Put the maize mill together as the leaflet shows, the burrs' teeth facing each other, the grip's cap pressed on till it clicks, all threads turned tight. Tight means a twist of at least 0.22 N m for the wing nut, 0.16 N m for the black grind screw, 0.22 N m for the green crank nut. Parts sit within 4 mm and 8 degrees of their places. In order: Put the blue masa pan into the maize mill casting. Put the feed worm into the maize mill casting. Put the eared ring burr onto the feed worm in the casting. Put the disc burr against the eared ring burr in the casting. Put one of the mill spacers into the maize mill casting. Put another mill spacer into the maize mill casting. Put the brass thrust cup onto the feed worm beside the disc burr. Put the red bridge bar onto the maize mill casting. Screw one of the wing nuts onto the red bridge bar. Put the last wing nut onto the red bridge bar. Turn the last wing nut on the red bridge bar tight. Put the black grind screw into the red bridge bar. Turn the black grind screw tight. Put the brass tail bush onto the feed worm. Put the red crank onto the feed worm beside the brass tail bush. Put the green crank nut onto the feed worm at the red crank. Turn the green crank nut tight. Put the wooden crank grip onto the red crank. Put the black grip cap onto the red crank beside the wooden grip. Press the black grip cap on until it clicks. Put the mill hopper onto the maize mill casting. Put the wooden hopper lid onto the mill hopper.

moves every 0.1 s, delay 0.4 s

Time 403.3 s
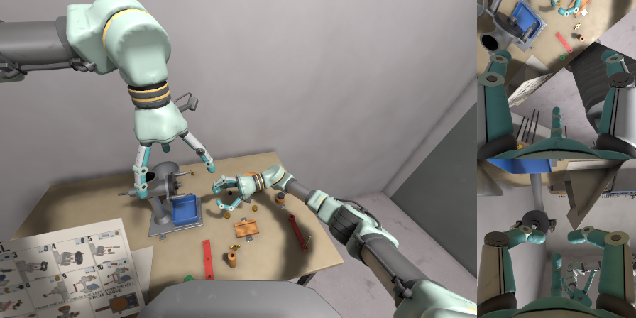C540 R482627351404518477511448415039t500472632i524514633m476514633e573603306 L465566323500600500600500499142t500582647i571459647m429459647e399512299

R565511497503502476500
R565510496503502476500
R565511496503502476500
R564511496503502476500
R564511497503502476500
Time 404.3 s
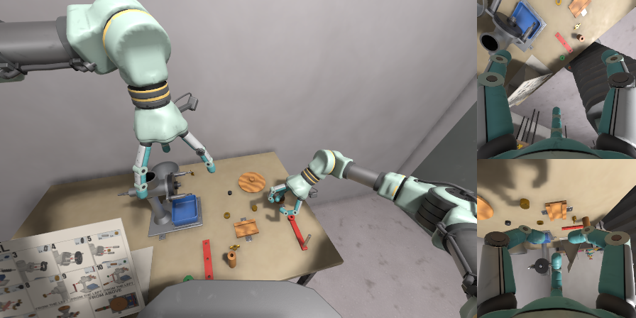C540 R538639349438577485472461412040t500472632i524514633m476514633e610579300 L465566323500600500600500499142t500582647i571459647m429459647e398512300

R563512497505504476500
R563512497505504476500
R561512496505504476500
R553510497504503480500
R541507497504502484500
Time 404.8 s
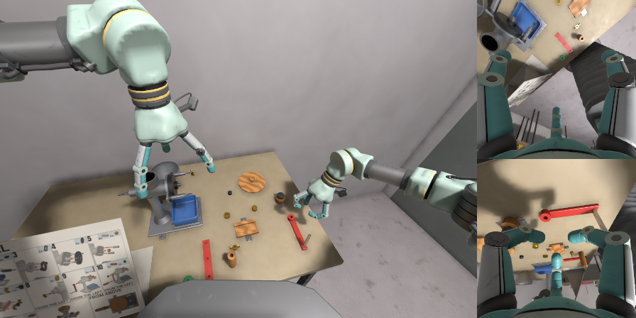C540 R566645348469595492457479412040t500472632i524514633m476514633e619570295 L465566323500600500600500499142t500582647i571459647m429459647e398512300

R524504498502501490500
hold
hold
hold
R499498499
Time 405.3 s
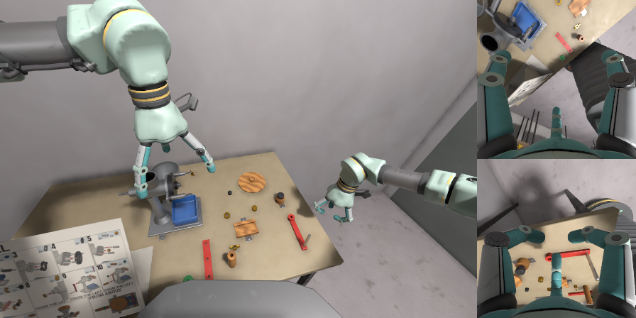C540 R590651348497600500450498414040t500472632i524514633m476514633e623566291 L465566323500600500600500499142t500582647i571459647m429459647e398512300

hold
hold
hold
R498499499
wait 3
B500501501
B501508507
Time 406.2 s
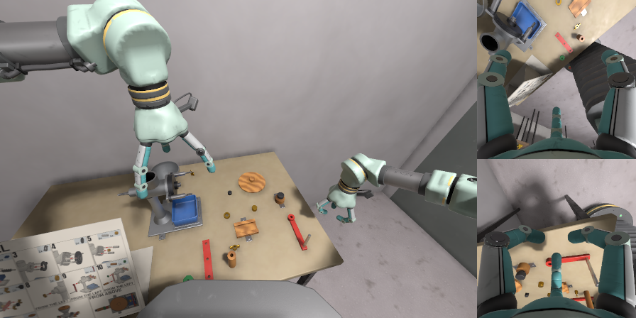C540 R591651348500600500449500414040t500472632i524514633m476514633e624565291 L465566323500600500600500499142t500582647i571459647m429459647e398512300

R499498499 B502522519
B502538533
B502550544
B503557550
B503559551
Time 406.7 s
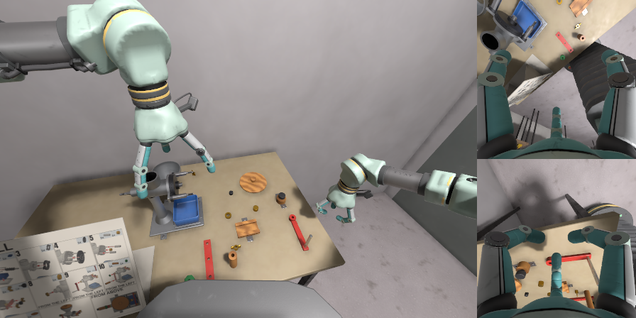C540 R590652348499600500449500414040t500472632i524514633m476514633e623566290 L464566323499600500600501499142t500582647i571459647m429459647e398512300

B503555548
B502545540
B502530528
B501514514
hold
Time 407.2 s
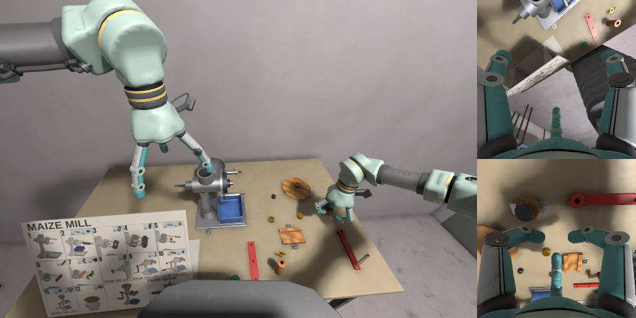C540 R591650347501600500450500414040t500472632i524514633m476514633e629565288 L464567323501600500600499499142t500582647i571459647m429459647e403512299

hold
hold
hold
hold
hold
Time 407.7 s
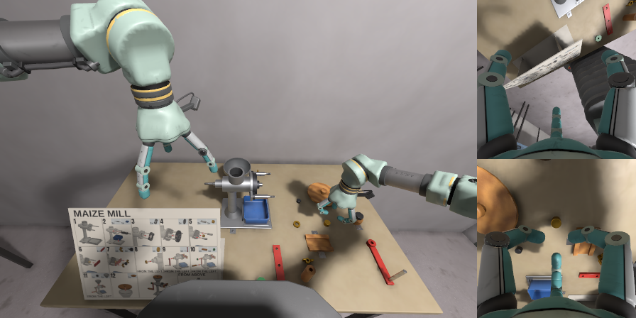C540 R593651348500600500449500414040t500472632i524514633m476514633e625566290 L466566323500600500600500499142t500582647i571459647m429459647e400511300

hold
hold
hold
hold
hold
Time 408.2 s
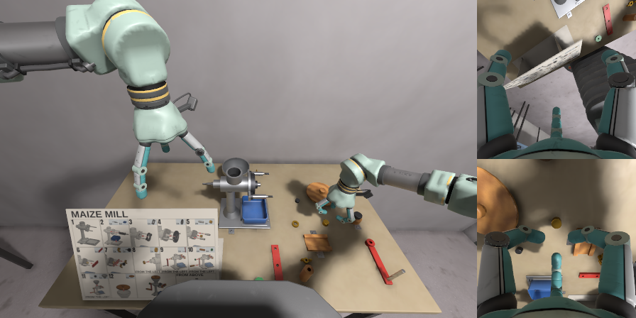C540 R591651348500600500449500414040t500472632i524514633m476514633e624565291 L465566323500600500600500499142t500582647i571459647m429459647e399512299

hold
R498505499
R499511498
R499516498
R499515498
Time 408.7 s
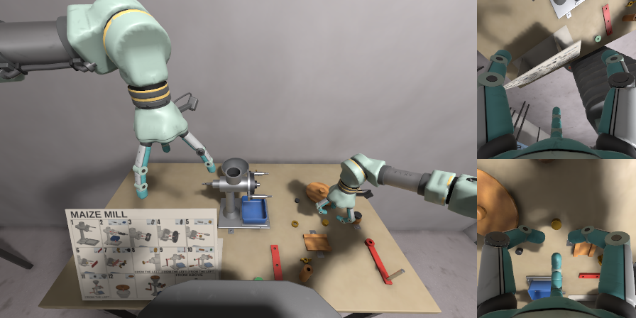C540 R591651348500600500449500414040t500472632i524514633m476514633e623566291 L465566323500600500600500499142t500582647i571459647m429459647e398512300

R499510498
hold
hold
hold
hold
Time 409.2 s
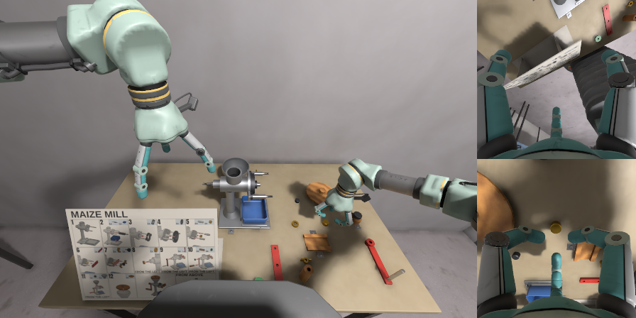C540 R591656348500600500449500414040t500472632i524514633m476514633e623568291 L465566323500600500600500499142t500582647i571459647m429459647e398512300

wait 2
R499510500500501500500
R499521500
R499531500
R500531500
R499526500501500500500
R499518499
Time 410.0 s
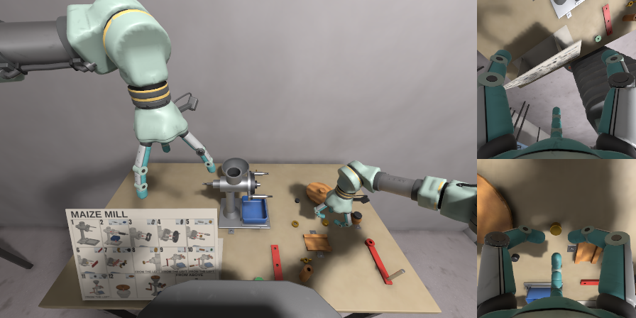C540 R591659348500600500449500414040t500472632i524514633m476514633e622569291 L465566323500600500600500499142t500582647i571459647m429459647e398512300

R499509499
hold
hold
hold
Rt500505500i496498500m504498500
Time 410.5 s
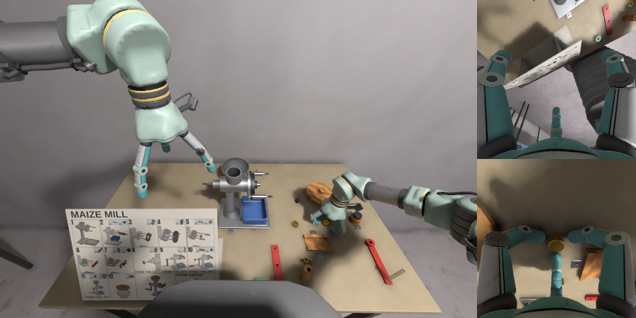C540 R591671348500600500448500414040t500472632i524514633m476514633e619577292 L465566323500600500600500499142t500582647i571459647m429459647e398512299

Rt500506500
Ri496498500m504498500
Rt500503500i496498500m504497500
Rt500502500i496497500m504497500
Rt500502500i496497500m504498500
Rt500503500i496497500m504498500
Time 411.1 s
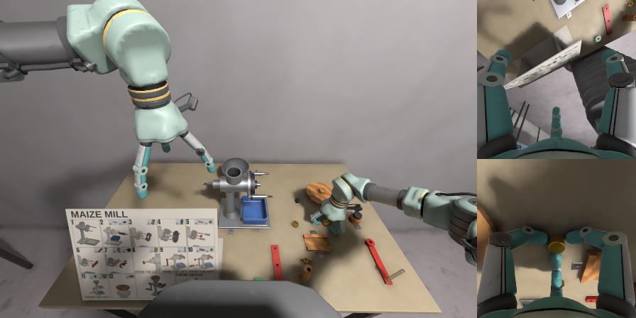C540 R591671348500600500448500414032t500477632i521512633m479512633e619577293 L465566323500600500600500499142t500582647i571459647m429459647e398512300

Rt500503500i496498500m504498500
Rt500504500i495498500m504498500
Rt500500499i498499499m502499499
Rt500503497i493496495m506496495
Rt500507495i489494491m511494491
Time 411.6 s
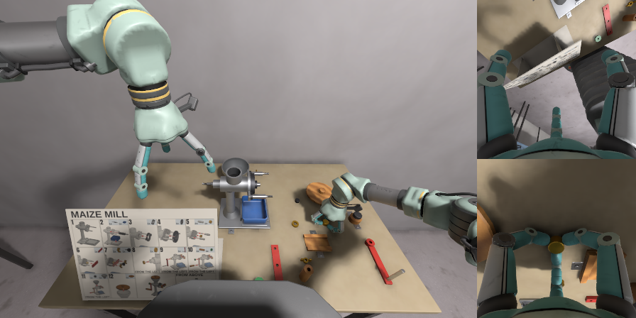C540 R591671348500600500449500414022t500480632i516509633m484509633e619577293 L465566323500600500600500499142t500582647i571459647m429459647e398512300

Rt500508495i488493491m512493491
Rm511494493
hold
hold
R499485499
R498472499500500501500
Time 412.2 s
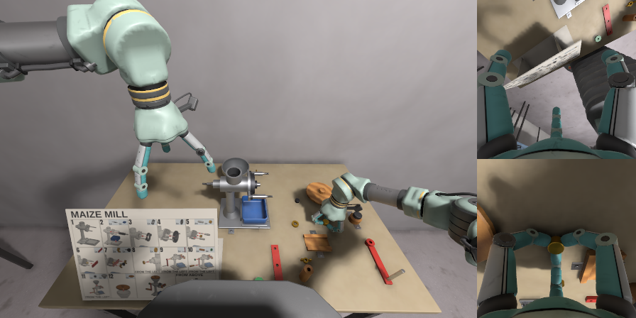C540 R591671348500600500449500414018t500482631i514508632m485508631e619577293 L465566323500600500600500499142t500582647i571459647m429459647e398512300

R493460501500500507500
R486458502500500513500
R479464504500500519500
R476472505500500521500
R474478505500500523500
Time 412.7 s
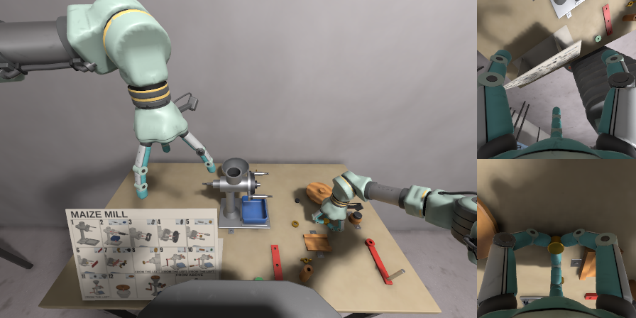C540 R591668348500600500449500414018t500482631i514508632m485508632e620575292 L465566323500600500600500499142t500582647i571459647m429459647e398512299

R474481506500500523500
R474481506501500523500
R474481506501500523500
R474481505501500524500
R473481505500500524500m512495492
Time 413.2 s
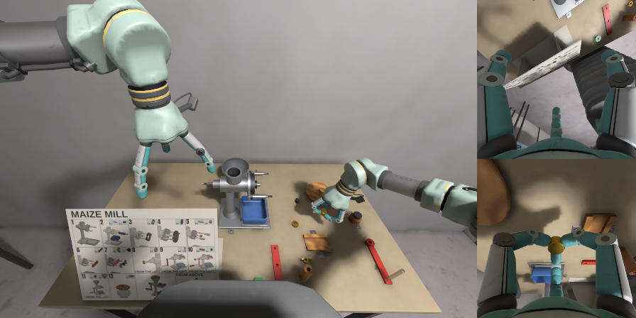C540 R582654350475597500450487414018t500482631i514508632m485508632e623572289 L465566323500600500600500499142t500582647i571459647m429459647e398512300

R473481505500500524500
R473481506501500523500
R473482506501500523500
R473482506501500523500
R473482505500500523500
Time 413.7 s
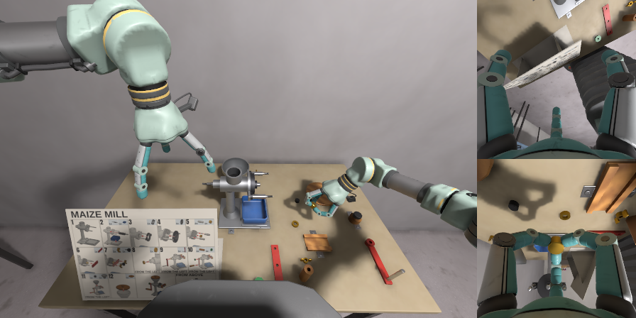C540 R570646353444583501457472414018t500482631i514508632m485508632e623576288 L465566323500600500600500499142t500582647i571459647m429459647e398512300

R473482505500501523500
R472482505500501524500
R472482505501500524500
R472482505501500524500
R472482505501500523500
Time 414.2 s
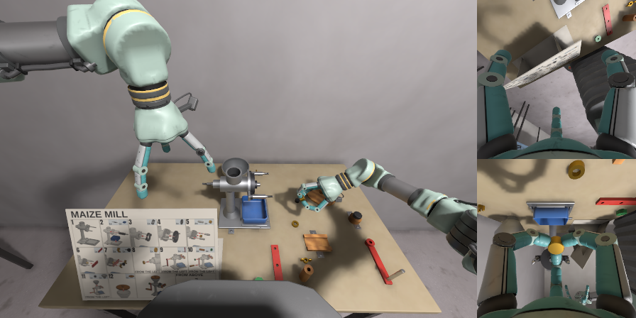C540 R559638356419559501469460414018t500482631i514508632m485508632e620583288 L465566323500600500600500499142t500582647i571459647m429459647e398512300

R473482505500500523500
R471482505500500523500
R462485505500500520500
R452487504501500516500
R452492502501500510500
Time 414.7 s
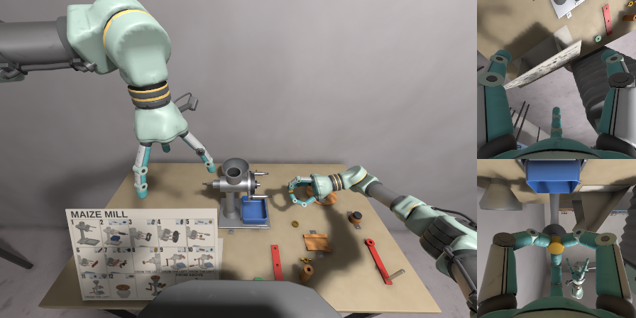C540 R547630359404528502484452414018t500482631i514508632m485508632e613592291 L465566323500600500600500499142t500582647i571459647m429459647e398512300

R459494500
R475497499
hold
R497498498500501500500
hold
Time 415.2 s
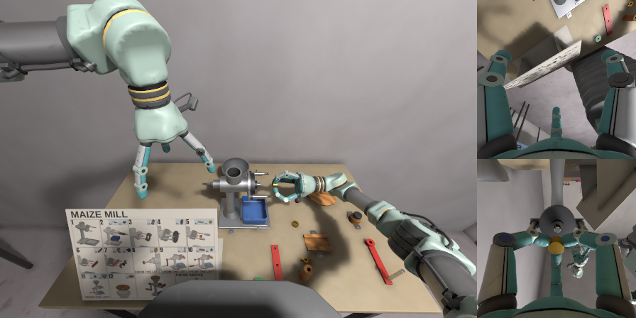C540 R530624361400501501498450413018t500482631i514508632m485508632e602601294 L465566323500600500600500499142t500582647i571459647m429459647e398512299

hold
hold
hold
hold
hold
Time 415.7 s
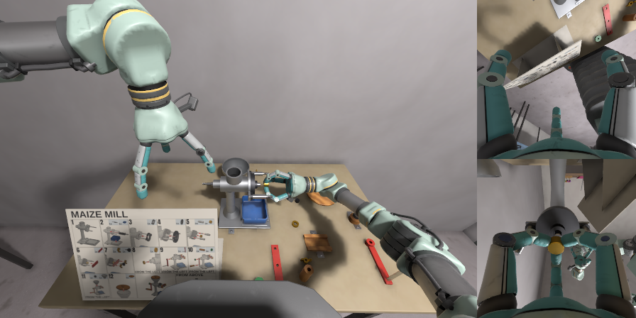C540 R524624361400500502498450413018t500482631i514508632m485508632e600603294 L465566323500600500600500499142t500582647i571459647m429459647e398512299

hold
R498498498i489492492m512496493
R497498498500499501500
hold
R497498498
R497498497500500501500
R496498497
R495498497
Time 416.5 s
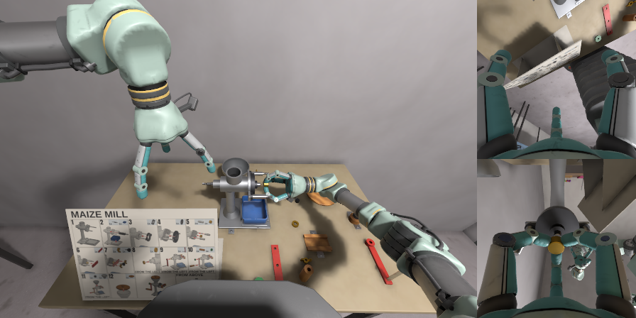C540 R524624361400499502499450413018t500482631i515507632m486508632e600603294 L465566323500600500600500499142t500582647i571459647m429459647e398512300

R494498498
R492498499
R492498499
R492498499
R493498498
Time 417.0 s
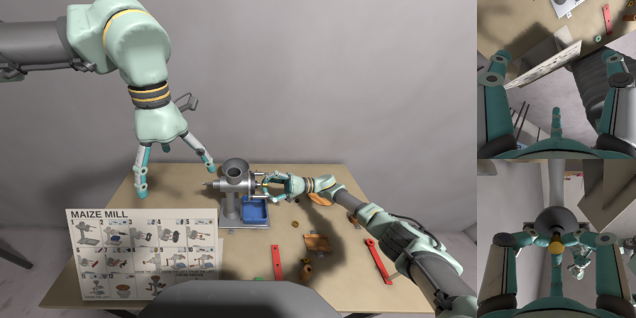C540 R522624361400498501500450413018t500482631i515507632m486508632e599603294 L465566323500600500600500499142t500582647i571459647m429459647e398512299

R492499498
R492499498
R492499499
R494498499
hold
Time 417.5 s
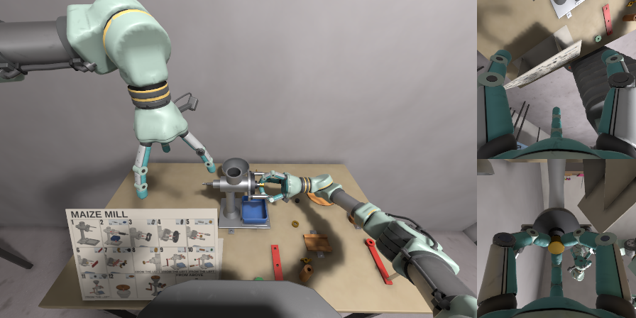C540 R519623361400498501500450413018t500482631i515507632m486508631e598604295 L465566323500600500600500499142t500582647i571459647m429459647e398512299

hold
hold
Rm511495493
hold
Rt500505497i491495494m508496495
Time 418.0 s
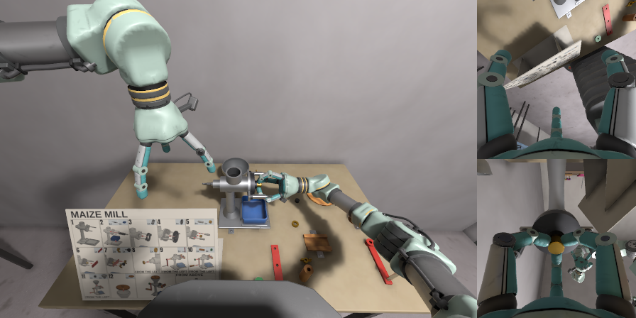C540 R517624361400498501500450413018t500482631i515507632m486508632e597604295 L465566323500600500600500499142t500582647i571459647m429459647e398512300

R497498498t500502499i497498498m503499498
Rt500499500i501500500m500501500
R496498498t500498500i502501500m498501500
Rt500497500i503502501m497502500
R495498498t500496500i504502501m496502500
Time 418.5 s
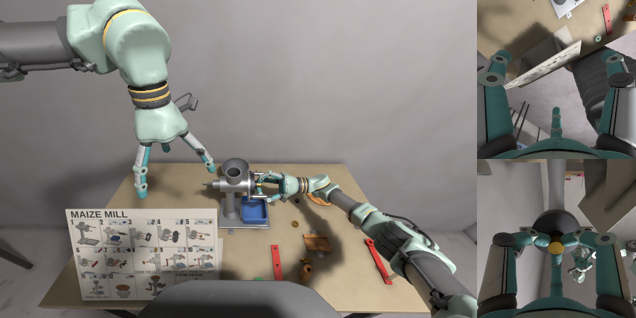C540 R517624361400498501500450413018t500482631i515507632m486508632e597604295 L465566323500600500600500499142t500582647i571459647m429459647e398512300

R497498498t500490503i509506502m491505501
R507498498t500489503i511508502m493504501
R521499498t500495501i512509503
R537499498i506505502
R548498498t500502499i500500501
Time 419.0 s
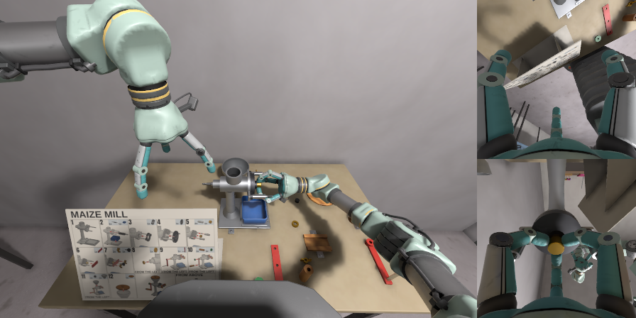C540 R517624361400498501500450413025t500478631i517508630m482510632e597604295 L465566323500600500600500499142t500582647i571459647m429459647e398512299

R546498498i497498500
R538498499t500501500
R522498499
hold
R501498498
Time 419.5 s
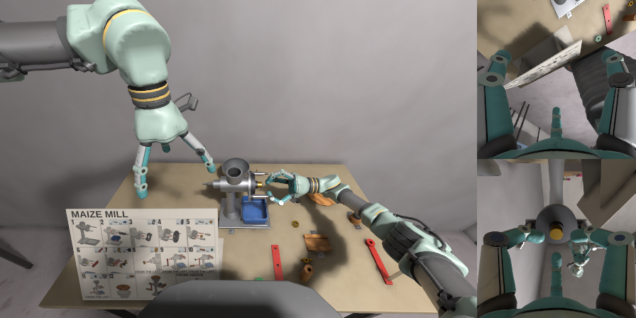C540 R529624361400498502499450413042t500471632i527516633m476514632e601603294 L465566323500600500600500499142t500582647i571459647m429459647e399512299

hold
hold
hold
R506499498504500497500t500496500i503502500m496502500
R514499498508499494500
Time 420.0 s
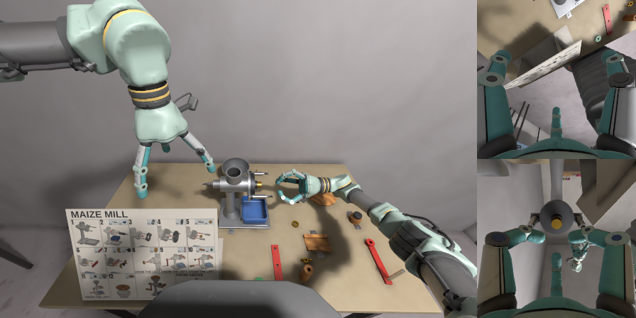C540 R537623361400498501500450413040t500472633i524514633m476514632e604601293 L465566323500600500600500499142t500582647i571459647m429459647e398512299

R522499497513499490500
R525499495517499487500
R524500492519498485500
R521501491519497485500
R517503489519496485500
R513504488519496485500
